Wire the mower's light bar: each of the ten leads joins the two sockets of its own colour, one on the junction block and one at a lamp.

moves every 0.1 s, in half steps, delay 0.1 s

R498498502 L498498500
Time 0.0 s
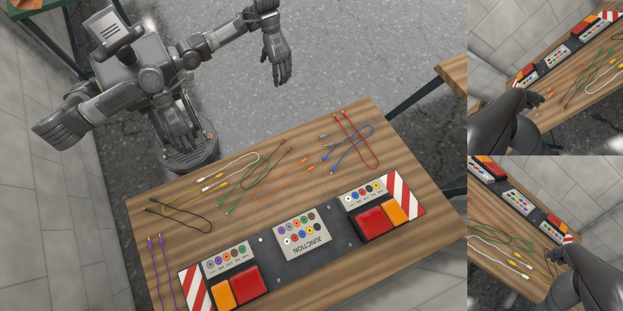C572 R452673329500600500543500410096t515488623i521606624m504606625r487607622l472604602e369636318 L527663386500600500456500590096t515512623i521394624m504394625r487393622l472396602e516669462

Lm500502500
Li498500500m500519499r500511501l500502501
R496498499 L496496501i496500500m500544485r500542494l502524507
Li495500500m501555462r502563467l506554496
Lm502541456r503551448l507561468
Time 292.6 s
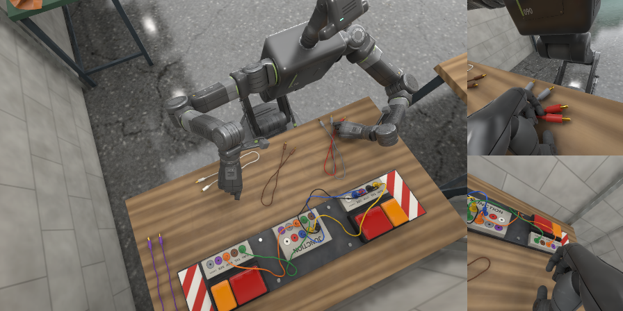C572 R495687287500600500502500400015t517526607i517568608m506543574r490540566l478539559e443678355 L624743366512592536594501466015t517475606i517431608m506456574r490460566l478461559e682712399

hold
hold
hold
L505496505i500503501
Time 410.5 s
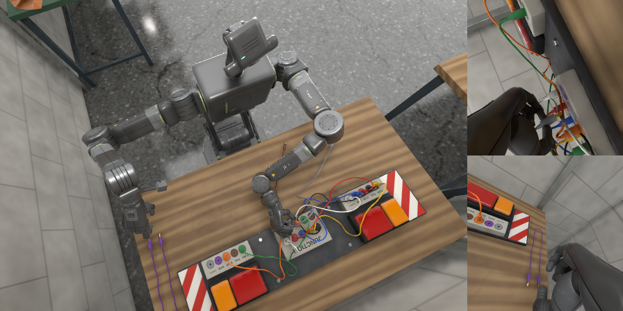C572 R423687257500600500501500400015t517526607i517568608m506543574r490540566l478539559e372678327 L549716250588533465538498593002t519466607i519443606m507454562r489456555l478457550e575671333

hold
L502500502
L504510499505500495500
L507520495508502489500
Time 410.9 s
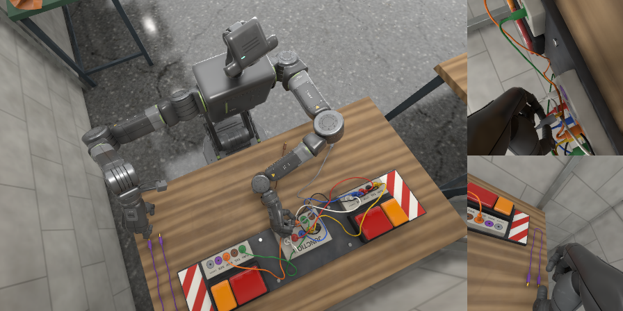C572 R423687257500600500501500400015t517526607i517568608m506543574r490540566l478539559e372678327 L549717250588532465538498593002t519466607i519443606m506455562r489456556l478458551e575671333

L506518497
L502510500503500496500
L502504502
hold
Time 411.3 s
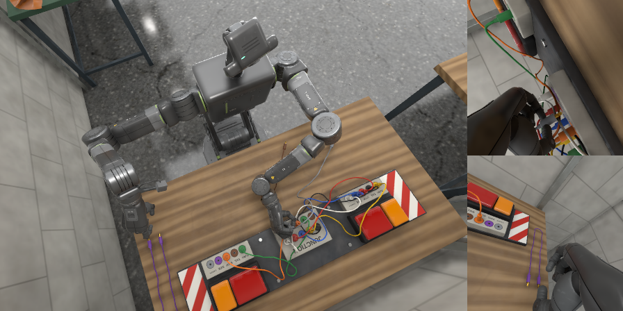C572 R423687257500600500501500400015t517526607i517568608m506543574r490540566l478539559e372678327 L550720249589529466538492592002t519466607i519443606m506455562r489456556l478458551e574673332

hold
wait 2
L502502502
L502506502
L502508502
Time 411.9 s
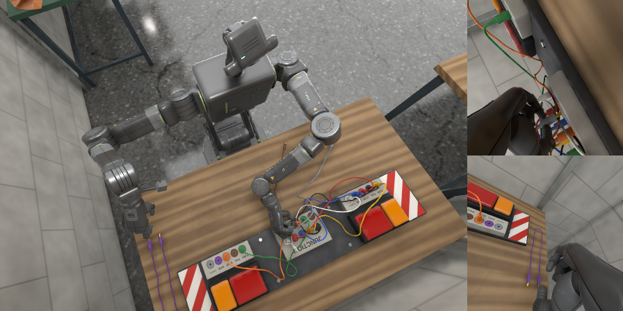C572 R423687257500600500501500400015t517526607i517568608m506543574r490540566l478539559e372678326 L550721249589529466538492592002t519466607i519443606m506455562r489456556l478458551e574673332

L500506502
L499506504497500506500t501485492i503515489
L497508504497500510500t502482490i504517487
L499508504497500510500t503479488i505519485
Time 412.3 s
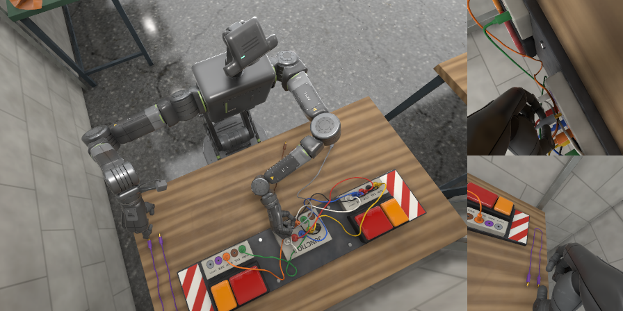C572 R423687257500600500501500400015t517526607i517568608m506543574r490540566l478539559e372678327 L550721249589530465538495592001t518465606i519442606m506455562r489456556l478458551e574674332

Lt504477487i505522483
Lt505475485i506523481
Lt505474484i506524479
hold
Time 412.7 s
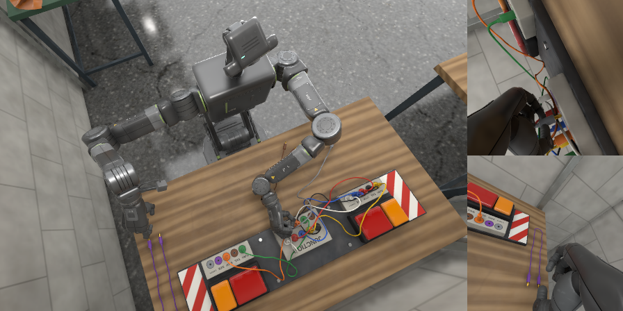C572 R423687257500600500501500400015t517526607i517568608m506543574r490540566l478539559e372678326 L550722249588533465538497592000t517464605i519442607m506455562r489456556l478458551e575674333

hold
L504506503
L504508503
L503508504
